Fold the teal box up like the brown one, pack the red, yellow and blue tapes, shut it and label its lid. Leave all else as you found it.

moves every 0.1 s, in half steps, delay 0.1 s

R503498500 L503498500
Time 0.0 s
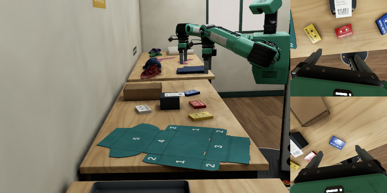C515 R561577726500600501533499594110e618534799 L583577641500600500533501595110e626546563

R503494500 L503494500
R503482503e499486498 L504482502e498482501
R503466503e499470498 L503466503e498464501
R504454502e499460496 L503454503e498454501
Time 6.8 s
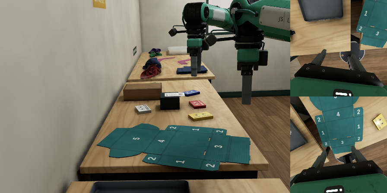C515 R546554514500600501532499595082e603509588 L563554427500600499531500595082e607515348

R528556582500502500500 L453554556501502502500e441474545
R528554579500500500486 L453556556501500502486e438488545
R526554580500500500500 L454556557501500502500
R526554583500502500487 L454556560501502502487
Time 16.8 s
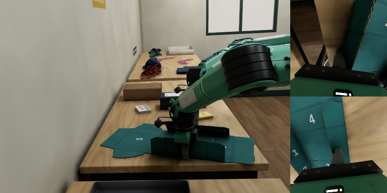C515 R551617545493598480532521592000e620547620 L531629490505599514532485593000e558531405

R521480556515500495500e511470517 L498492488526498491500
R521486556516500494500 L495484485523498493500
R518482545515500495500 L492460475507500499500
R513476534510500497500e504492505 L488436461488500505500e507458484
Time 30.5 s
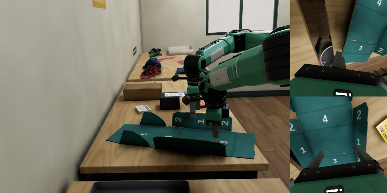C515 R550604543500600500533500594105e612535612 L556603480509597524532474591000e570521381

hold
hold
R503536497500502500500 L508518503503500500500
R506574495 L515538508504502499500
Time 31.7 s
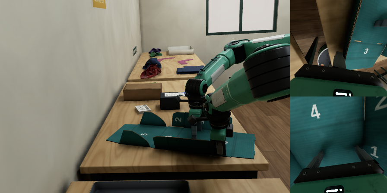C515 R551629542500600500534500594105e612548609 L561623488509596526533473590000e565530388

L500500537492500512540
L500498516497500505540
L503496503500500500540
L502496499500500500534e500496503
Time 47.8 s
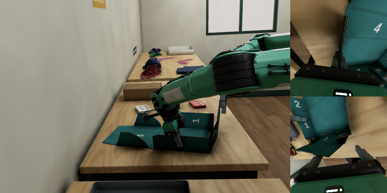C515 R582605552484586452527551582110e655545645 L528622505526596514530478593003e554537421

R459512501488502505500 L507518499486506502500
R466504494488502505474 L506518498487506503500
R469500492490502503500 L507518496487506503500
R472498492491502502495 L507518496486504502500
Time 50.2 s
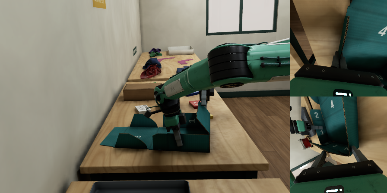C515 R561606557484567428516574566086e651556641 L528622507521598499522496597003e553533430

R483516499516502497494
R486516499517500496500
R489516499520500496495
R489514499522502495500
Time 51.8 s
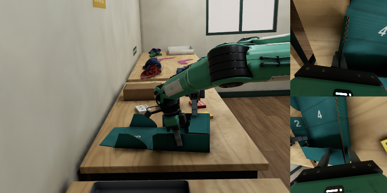C515 R551613558491590457519544588058e633547632 L528622507521598498522497597003e553533430

R493518501538500492500
R502522499533500493500
R506524498530500495497
R512524495525500495500
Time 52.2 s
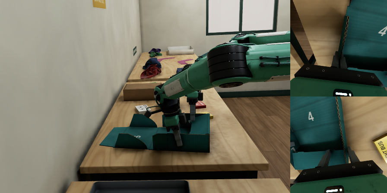C515 R550617559497599483521517596053e624541625 L528622507521598498522497597003e553533430

R513522494522500495497
R519522492517500496500
R523522491513500497500
R528522489 L502520496502500499500
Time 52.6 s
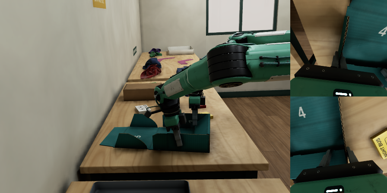C515 R552621558499600498521502598051e619539620 L528622507521598498523497597003e553533430

R531522490502502499519
R530516498502512499500e506500508 L503520497502498499500
R528508511502524499540 L504520499499498498500
R524500519499530498525 L504520499497498500500
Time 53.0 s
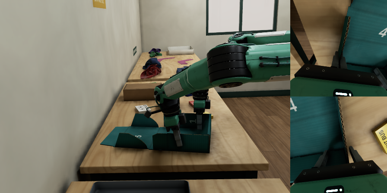C515 R558624557500600500528500596079e619539620 L528622507520598497523498597003e553533430

R524498519499536498506 L503520500497496500500
R524498506499546498500
R522500492500558500496
R521502482502566499500e499502498
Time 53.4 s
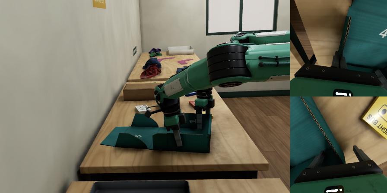C515 R563624560500600499556501583096e623539624 L528622507520598496522500598003e553533431

R522502476500570497487e496504495
R515500474499572496500e492508491
R506500474499572493482e487510485
R496498474501572489500e476506475
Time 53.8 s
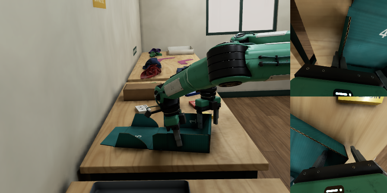C515 R566624555501600499590499543071e623540624 L528622507520598496522500598003e553533431

R492498475501570486482 Le499510508
R489498475501570486500
R491496477502566487500
R493498482502542493500
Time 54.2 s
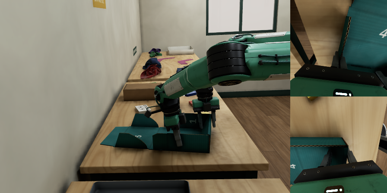C515 R565623550510600498599490491045e619542619 L528622507520598496522500598003e553532432

hold
R499500498499502498500
hold
hold
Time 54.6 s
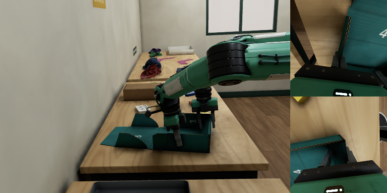C515 R564623549512599497597488478045e617542617 L528622507520598496522500598003e553532432

R505506493500502497490
R509512489500504497490
R508510491501502504469
R505506496502500512490
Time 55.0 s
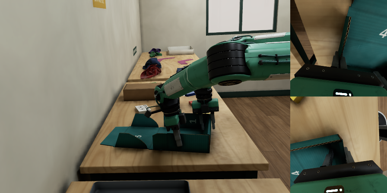C515 R565624548512599497596488476036e617543617 L528622507520598496522500598003e553532432

R503502497503500513473
R503502497502500512490
R504500499501500507490
R504502499501500504490
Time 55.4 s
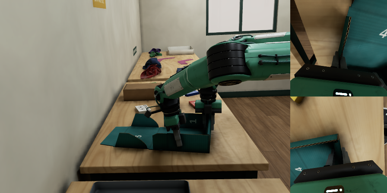C515 R565624547502600499597498476021e618542618 L528622507520598496522500598003e553532432

R503502500500500503490
R503502500500500500491
R502502499499500498492
R500502500499500496493
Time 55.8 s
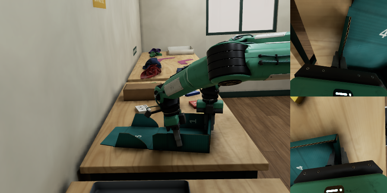C515 R566624547498600500597502476014e619542619 L528622507520598496522500598003e553532432

R500502500499500496493
R500502500499500498493
hold
hold
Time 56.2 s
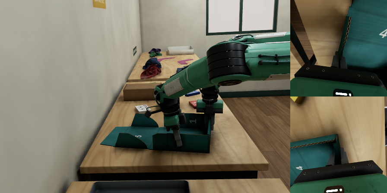C515 R566624547499600500597501476013e619542619 L528622507520598496522500598003e553532432

hold
R500506500 L506514500499498498510
R500512500 L506508500499498498522
R500516500 L501494502
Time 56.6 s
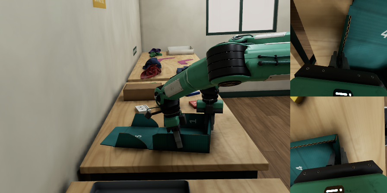C515 R566624547499600500597501476013e619542619 L528624507521598495522500598022e553532432

R500522500 L500484500
R500526500e496512493 L500490500
R500530500e496512493
hold
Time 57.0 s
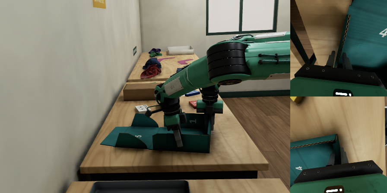C515 R566625547499600500597501476013e619542619 L528622507521598495521500598025e553532432

R500524503
hold
hold
R500514503502500499495
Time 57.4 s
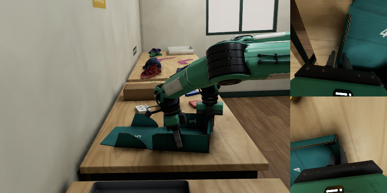C515 R566627547499600499597500476011e619543619 L528622507521598495521500598025e553531432

hold
R500514503500500500504 L500476500505500503500
R500516503 L503432500518502509500
L516410500526502512495
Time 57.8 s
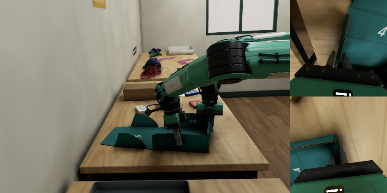C515 R566627547500600500597500476011e619543619 L528620507520598497521499598025e553530431

L535420501529500509500
L559448502528500508494e516476426
L585472501526498506500e519484426
R500512503502500499504 L595492500525498505495e518500432
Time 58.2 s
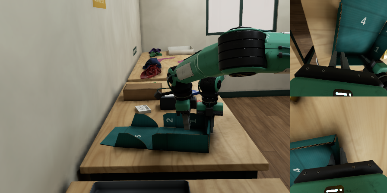C515 R566628547500600500597500476009e619543619 L537604507511598519523479595013e556523414

L588504501524498503500e514512449
L562518499517498501497e508516472
L528532499
L508540501
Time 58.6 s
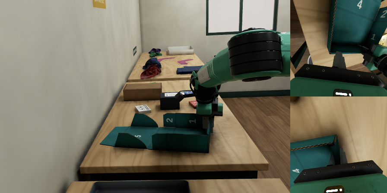C515 R566628547500600500597500476009e619544619 L552605507508594533522466592000e559523402

L501536502
L501524502
R498506501500500500500
hold
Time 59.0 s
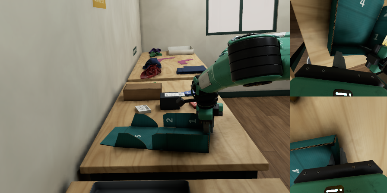C515 R566628547500600500597500476009e618544619 L553609507508594534522465591000e559526402

hold
hold
L500524500
L500526500
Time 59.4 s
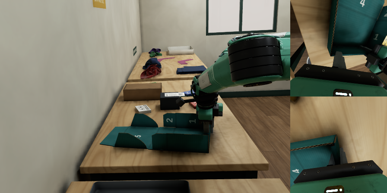C515 R566628547500600500597500476009e618544618 L553610507508594534522465591000e559526402

L501528502
L501530502
hold
hold
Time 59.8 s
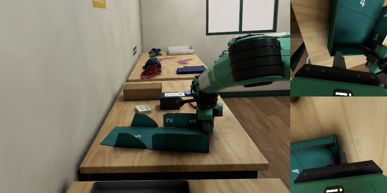C515 R566628547500600500597500476009e618544618 L553610507508594534522465591000e559526402

R500508500501500502490 L489496493484500503500
R500512500 L476466487471500506500
R501516504 L449458486471500509500e494448542
R501518504 L430466489477502507500
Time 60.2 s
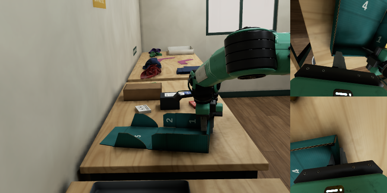C515 R566628547500600500597500476009e618544618 L550607506507597524522475594000e558523406

R501520504 L411486492483500504500
L398500495487500503500
L395506495490500503500e488512544
L395504495490500503500e489508549
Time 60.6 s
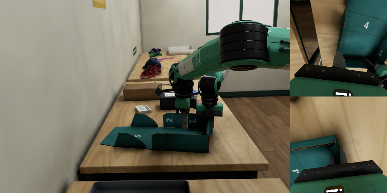C515 R566628547500600500597500476009e618544619 L530603504503599510523490597000e556519414

L395504495488500505500e490512553
L398510495488500505500e490522559
L416530498493500504500e490532556
L440552501495500504500
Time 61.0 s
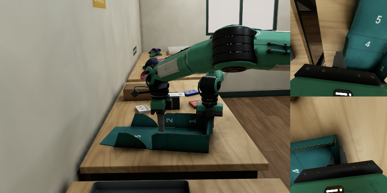C515 R566628547500600500597500476009e618544618 L508605502502600502523498597000e554522424

L467576507
L486586514
L500568534
L509538553e499528561
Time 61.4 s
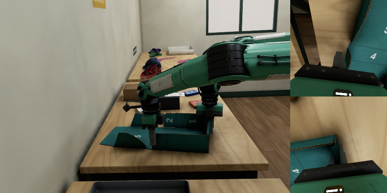C515 R566628547500600500597500476009e618544618 L501621504501600500523500597000e553532433

R501520504500500500500 L516514565e502514561
L525502566e504504554
L543500553e501500536
L557498539
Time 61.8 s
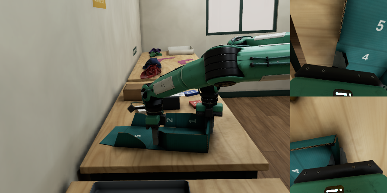C515 R566628547500600500597500476009e618544618 L506624517500600500523500597000e554535444

L567498517
L570498498
L563500478499500498500
L551500464e499480462
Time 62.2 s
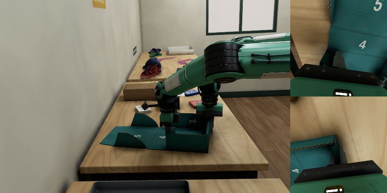C515 R566628547500600500597500476009e618544619 L518624520500600500524500597000e553532442

L534500460
L523500462
L512500474
L508500488
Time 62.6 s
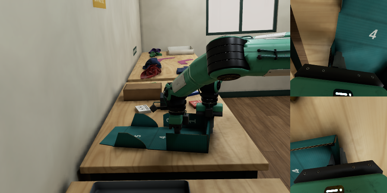C515 R566628547500600500597500476009e618544618 L526624512500600500524500597000e553529434

L527498495
L551496498502500499500
R501518504 L549500503510500497500
L532508507520500496500
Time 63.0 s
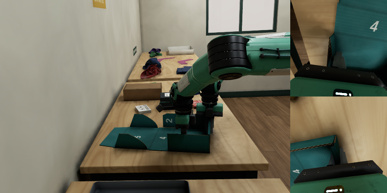C515 R566628547500600500597500477009e618544618 L532623511500600500523500597000e553528431

L518520506522500495500
L508526503517500496500e503524479
L503530503
L500532503
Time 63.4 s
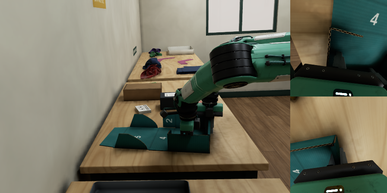C515 R566628547500600500597500477009e618544619 L537628512503599515523485596000e554531424

L500524503502500499500
hold
hold
hold
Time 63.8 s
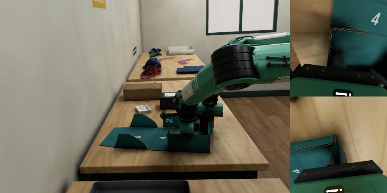C515 R566628547499600500597500477009e618544618 L537629512504599516523484596000e554533423

R501510504
R501502504500502500519
R501500504
hold
hold
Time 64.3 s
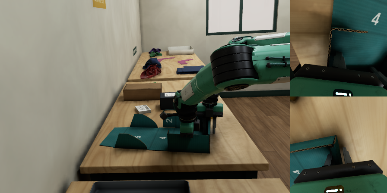C515 R566628547500600500597500477028e619544619 L537629512504599515523484596000e554533423

R497490500
R497454503500494500500e498472501
R495414504500488500500e500450506
R492396506500486500500e505440512
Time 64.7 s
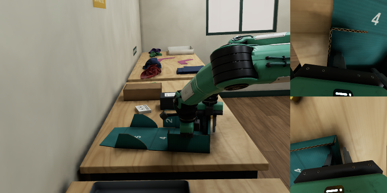C515 R566624547500600500598500478028e619542619 L537629512504599515523484596000e554533424

R488406510500482500496
R470432523500466500500
R453466537500448497493
R438490548500438497500
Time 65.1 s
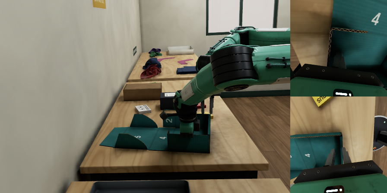C515 R562605550499600500600501495024e620531621 L537629512504599515523484596000e554533423

R432500553500432500495e489504491
R430504554500428503500e488504489
R430502554500426503495e484506485
R432504553500428500500e482512479
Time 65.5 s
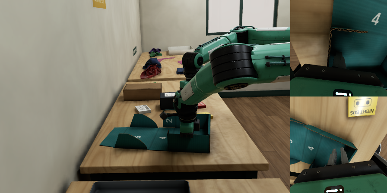C515 R550603559500600500593500536014e619531620 L537629512504599515523484596000e554532424

R429502553500428500500e477510473
R429504553501428502500
R432506550501428502492
R441520545501438502500
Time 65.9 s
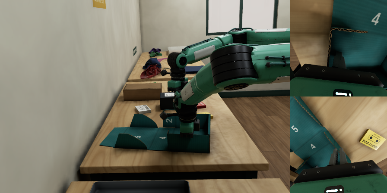C515 R533604572500600499556500583008e614534615 L537629512504599515523484596000e554533423

R450538534501452502500
R465568517500472500500
R477588501500488500500e482548460
R486578478e482540460
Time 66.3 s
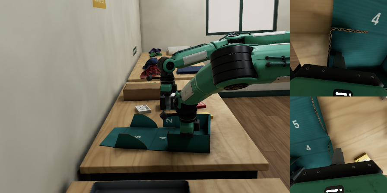C515 R522612579501600499523500597000e609540607 L537629512504599515523484596000e554533423

R485550455e480528454
R484522438e480516452
R490508433e481508456
R508500433e488500476
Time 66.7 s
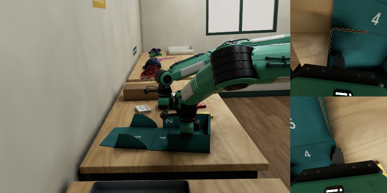C515 R519624573501600500522500598000e605547598 L537629512504599515523484596000e554533423

R529500436
R549500450
R562500468
R566500494
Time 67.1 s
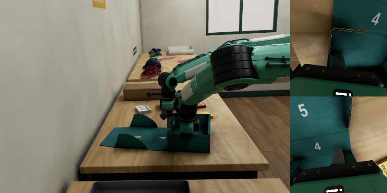C515 R524624557500600500522500598000e605546598 L537629512504599515523484596000e554533423

R562502511e531490552
R551502522
R538500526
R523500520
